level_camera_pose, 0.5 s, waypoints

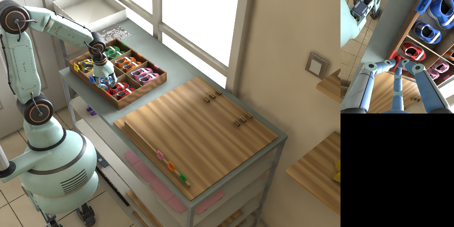R -272 1217 1375, 11 99 9, 72 -14 68, 0, tips 0 -12 146, 4 2 146, -5 5 146. Base. Camera 2144, 1 71 70, 100 -1 0
R432804594511599509572486568000t500500500i500500500m500500500 B500500500

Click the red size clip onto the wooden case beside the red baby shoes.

R432808593511599510571485568030t500524484i471483473m530481472
